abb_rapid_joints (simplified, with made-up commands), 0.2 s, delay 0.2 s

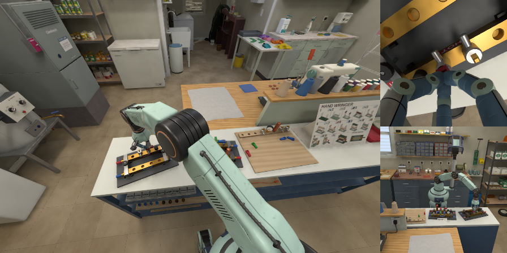R joints -39 52 61 -6 61 -5, 496 409 96, 1 0 -100, 70 72 1, 0, tips 0 -6 146, 6 3 146, -5 3 147. Torso joints 284. Base. Head -6 47. Camera 51 201 715, 68 -7 -73, -11 -99 0
MoveAbsJ [-38.9,52.1,60.6,-5.5,61.4,-4.7], v10, fine, tool0;
g_MoveTo 0.0;
Set_thumb [0.0,-5.7,146.2];
Set_index [5.8,3.0,146.3];
Set_middle [-4.6,3.4,146.6];
Set_torso [284.1];
Set_base [0.0,0.0,0.0];
Set_head [-6.1,47.0];

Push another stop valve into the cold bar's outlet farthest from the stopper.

MoveAbsJ [-39.0,51.1,59.9,-5.3,63.2,-4.8], v30, fine, tool0;
g_MoveTo 17.0;
Set_thumb [0.0,11.8,135.7];
Set_index [-15.7,-9.4,130.0];
Set_middle [18.2,-10.2,129.3];
Set_base [-0.1,0.1,0.0];
Set_head [-6.2,47.0];
